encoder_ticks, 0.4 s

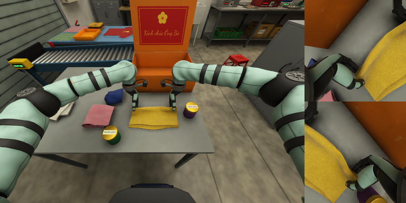R joints 99 46 -86 81 128 -96 84, 533 -108 36, -67 0 -74, 74 0 -67, 30, tips 13 18 104, 18 61 105, 4 61 105. L joints 88 41 -68 80 123 -111 93, 533 92 35, -67 0 -74, -74 0 67, 30, tips 13 -18 104, 18 -61 105, 3 -61 105. Torso joints 150. Base. Head 0 36. Camera 213 0 475, 64 0 -77, 0 -100 0
3172,2571,1070,2975,3502,956,3002,30,13,18,104,18,61,105,4,61,105,3052,2518,1277,2959,3445,782,3102,30,13,-18,104,18,-61,105,3,-61,105,150,0,0,2048,2049,2453

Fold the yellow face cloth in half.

3181,2581,1081,2989,3432,991,3006,30,13,18,104,17,61,105,4,61,105,3057,2525,1292,2974,3372,812,3094,30,13,-17,104,17,-62,106,3,-61,105,150,0,0,2048,2049,2453
